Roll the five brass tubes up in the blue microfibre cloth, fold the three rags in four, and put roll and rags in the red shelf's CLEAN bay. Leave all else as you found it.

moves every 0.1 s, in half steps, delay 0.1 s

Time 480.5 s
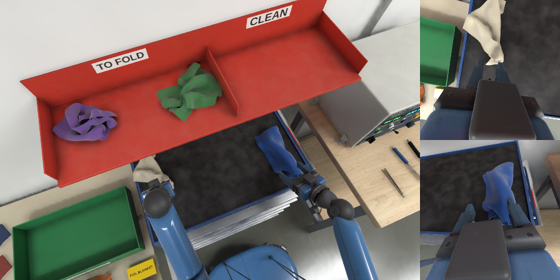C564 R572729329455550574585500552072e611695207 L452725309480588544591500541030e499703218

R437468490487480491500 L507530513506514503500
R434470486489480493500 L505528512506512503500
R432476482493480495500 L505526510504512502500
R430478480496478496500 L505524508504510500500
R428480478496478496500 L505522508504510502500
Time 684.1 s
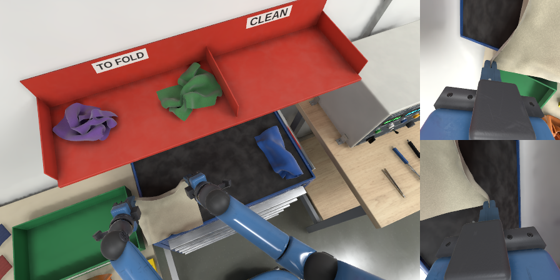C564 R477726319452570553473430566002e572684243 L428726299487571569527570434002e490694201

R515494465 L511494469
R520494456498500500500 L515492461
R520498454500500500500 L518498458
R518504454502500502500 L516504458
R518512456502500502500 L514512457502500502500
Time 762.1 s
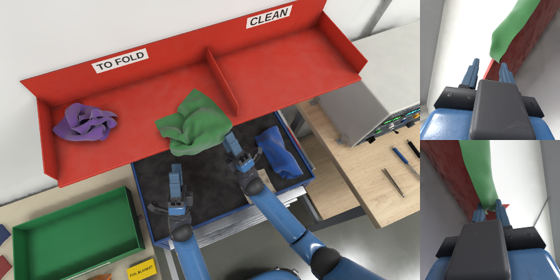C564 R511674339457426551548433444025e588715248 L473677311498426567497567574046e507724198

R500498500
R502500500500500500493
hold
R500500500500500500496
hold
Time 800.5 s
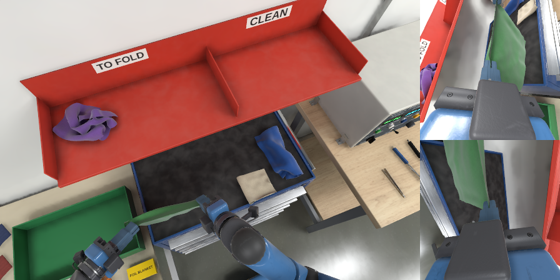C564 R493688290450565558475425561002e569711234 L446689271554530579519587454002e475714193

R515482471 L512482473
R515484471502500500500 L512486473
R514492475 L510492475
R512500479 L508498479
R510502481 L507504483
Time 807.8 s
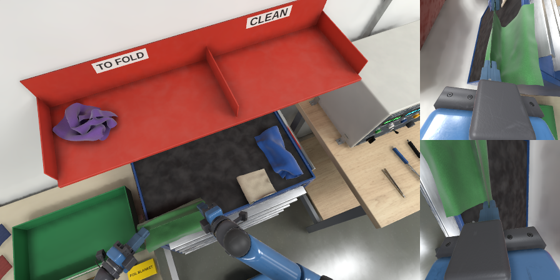C564 R490731293452567556474428564002e585721228 L444730272556524579516591461002e482719190

R514524473 L506526475506500503500
R512520479 L504522480
R509514485502502500500 L503516486502498502500
R507508493 L501510494
R506504497
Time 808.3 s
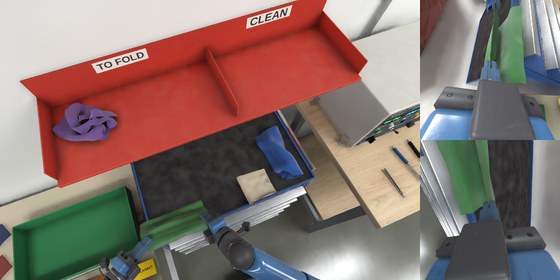C564 R493736287451565558475426562002e591724223 L446735266556522580514593465002e486721186

hold
hold
hold
R504504498502500500500 L500506496502498502500
R507510493504500500500 L501510490
R509514487506500501500 L503514486502498502500
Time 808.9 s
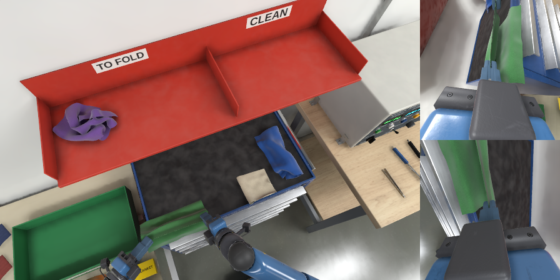C564 R493736287450565558475425562002e592724223 L446736266556521580514593466002e486722185

R511518483506500501500 L503516484504498504500
R510520481508500501500 L504518482506498503500
R510520481508500503500 L504520480506498503500
R510520481508502503500 L504522480506498503500
R511518483510502503500 L506520481506498503500
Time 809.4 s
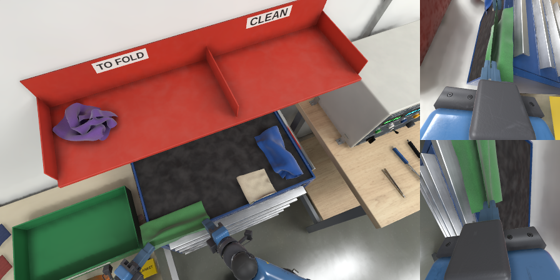C564 R494741282448560561477421557002e598726219 L448740261555518581512595470002e489723183

R509514485508500501500 L505518486504498504500
R509512489506500501500 L501514490502498504500
L499508494
hold
hold
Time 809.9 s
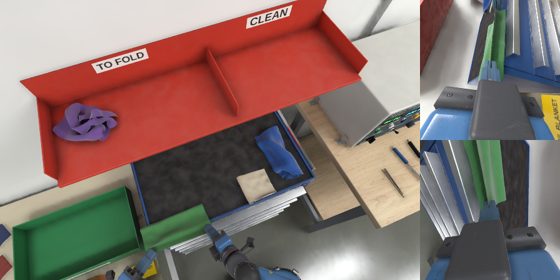C564 R496744278447554565479417552002e602727216 L449744257555516582510596474002e491724181

hold
R500500500500500500500
hold
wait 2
R502500502500500500515
R502500502500500500511
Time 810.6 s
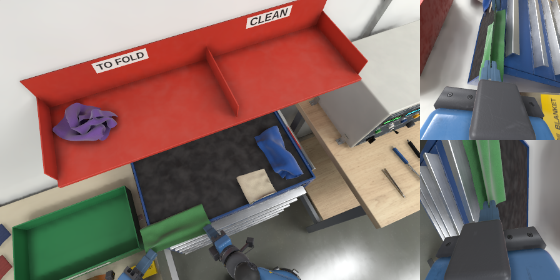C564 R495744278446554565479417552002e602727216 L449744257555516582510596474002e491724181

hold
hold
hold
hold
hold
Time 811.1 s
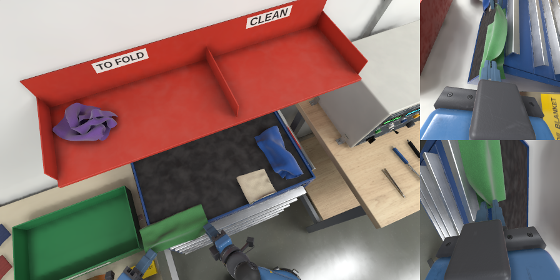C564 R496744278446554565479417552013e602727216 L449744257554516582510596474002e491724181

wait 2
R508496497502502498500
R514492497
R516490495
R520486494
R519484492
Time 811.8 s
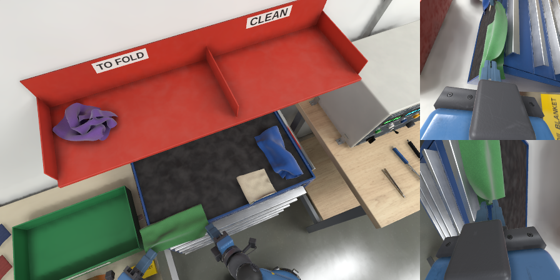C564 R498743277447554566478417551013e604728216 L449744257554517582510596474002e492724181

R517484492
R515488493
R512492495
R506494497
hold
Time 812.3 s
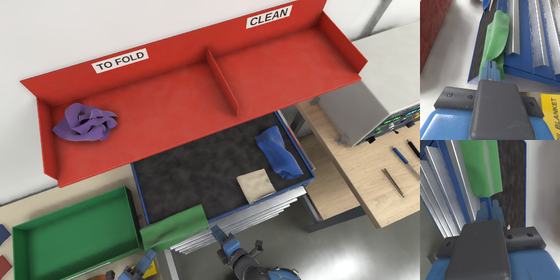C564 R503739275447554565479417551013e607728215 L449744257554517582510596474002e492724181

hold
hold
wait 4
R492494503494500497523
R482486502486498495500
R474478502478496496500
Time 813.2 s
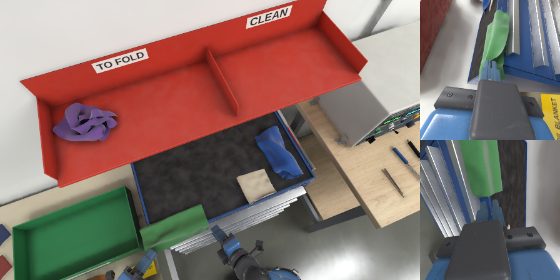C564 R502739276448556565478418553013e606728215 L449744257554517582510596474002e492724181

R468476503471494495500
R466476503471494495500
R464480501471496495500
R460490504469496493500
R456500506469496495500
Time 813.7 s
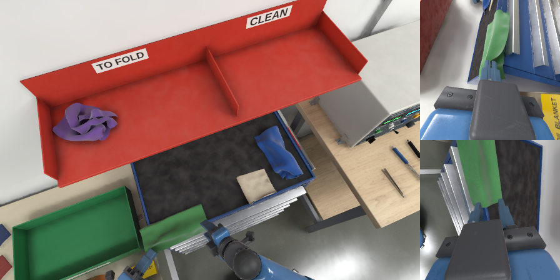C564 R493733276449572546471435570036e591724222 L449744257554517582510596474002e492724181

R457506508469496495500
R455508508471498495500
R455506508471498495500
R454506506469496495500
R455506508469496495500
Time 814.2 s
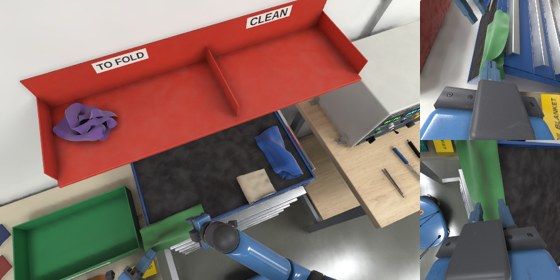C564 R481735278452585522466459585036e575715233 L449744257554517582510596474002e492724181

R455508508471498495500
R459508508471498495500
R462512505472498497500
R468518505476498496500
R476522504480500498500
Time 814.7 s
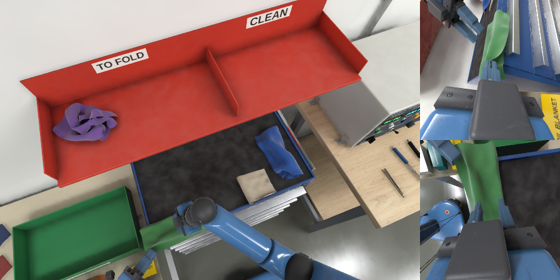C564 R468737280457590495462487592036e562701244 L449744257554517582510596474002e492724181

R482518504484500499500
R488514503488500499500
R494506501
hold
R500500500500500500500
